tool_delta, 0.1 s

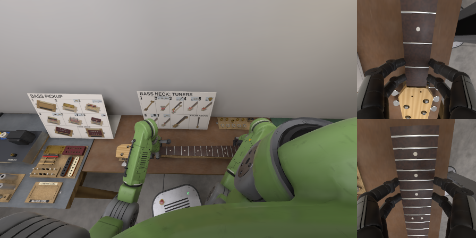R 337 695 237, 3 100 0, -2 1 -100, 62, tips 18 -39 146, 18 39 146, -18 38 146, -18 -38 146. L -122 711 249, 3 100 1, -2 1 -100, 41, tips 19 29 146, 18 -28 146, -18 -27 146, -18 28 146. Base. Head -16 57. Camera 790, 0 84 54, 100 0 0

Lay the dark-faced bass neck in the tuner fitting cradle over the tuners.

R500500501500500500485t500516497i500476495m500476495r500525495 L500500501500500500485t500475492i499535485m499534486r499465486 B500500500
